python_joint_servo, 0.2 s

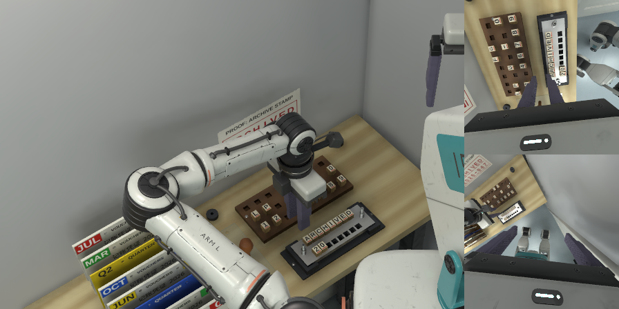R joints 145 0 -119 52 149 -107 46, 440 -32 1188, 0 0 -100, 0 -100 0, 128. L joints 117 55 -120 112 102 -77 1, 420 265 852, 0 -1 -100, -77 -64 1, 26. Torso joints 268. Camera -490 200 2149, 63 13 -76, 10 -99 -9
right.servo_j([2.536, 0.006, -2.081, 0.904, 2.593, -1.868, 0.795])
right.gripper.move(0.128)
left.servo_j([2.044, 0.967, -2.097, 1.962, 1.777, -1.352, 0.022])
left.gripper.move(0.026)
torso.move(0.268)

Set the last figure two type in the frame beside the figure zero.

right.servo_j([2.536, 0.007, -2.082, 0.905, 2.593, -1.868, 0.795])
left.servo_j([2.015, 0.994, -2.119, 1.865, 1.757, -1.343, -0.097])
